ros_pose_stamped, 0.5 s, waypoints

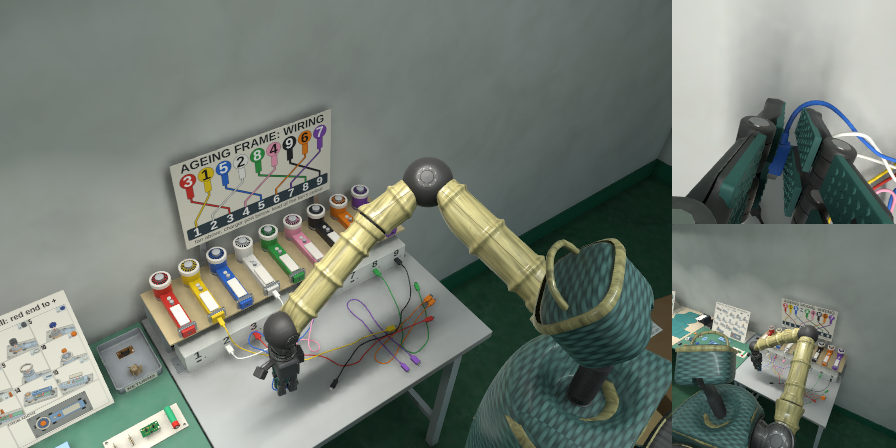R 647 160 98, 1 0 -100, 93 -37 1, 12. Camera -10 711 1464, 49 -54 -68, -73 -69 2
pose: {position: {x: 0.6470, y: 0.1603, z: 0.0978}, orientation: {x: 0.827, y: 0.562, z: 0.002, w: 0.003}}
gripper: {position: 0.0119}

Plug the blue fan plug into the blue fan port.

pose: {position: {x: 0.6724, y: 0.1481, z: 0.1180}, orientation: {x: 0.540, y: 0.841, z: 0.001, w: 0.001}}
gripper: {position: 0.0000}
